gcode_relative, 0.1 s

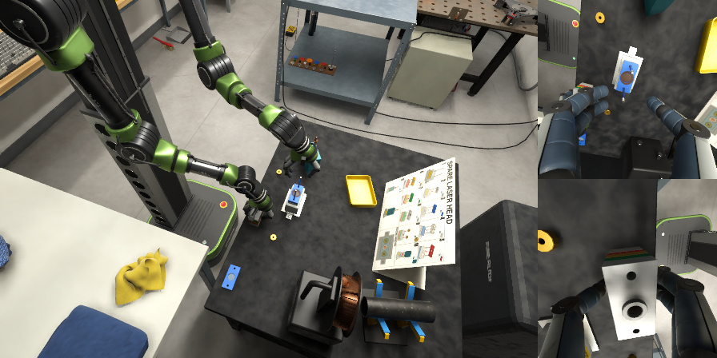R 480 -127 30, -11 0 -99, -99 1 11, 33, tips 0 -24 144, 12 26 146, -12 26 146. L 598 -2 216, 2 0 -100, 98 18 2, 52, tips 0 36 146, 12 -34 146, -12 -34 147. Base. Camera 660 -607 1054, -16 54 -83, 94 33 4

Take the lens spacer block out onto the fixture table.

T1 G91 G1 X0.0 Y0.0 Z0.0 A0.0 B0.0 C0.0 S18.6
T2 G91 G1 X0.4 Y-0.1 Z-17.2 A0.1 B0.1 C-2.0 S52.2
